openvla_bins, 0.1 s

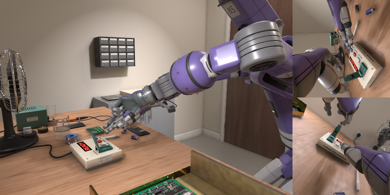R -76 159 871, -20 98 5, -82 -14 -55, 22, tips 55 104 74, 26 142 99, 3 139 115, -18 144 99. L -106 86 706, -63 68 -37, 61 14 -78, 24, tips 15 -20 124, 15 -74 125, 6 -43 74, -10 -40 66. Camera 350, -2 -98 -18

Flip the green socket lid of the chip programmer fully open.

137 115 132 128 128 128 69 128 128 128 128 127 129 129 131 125 128 128 128 134 119 131 128 128 128 65 128 128 128 128 128 128 128 128 128 128 128 128
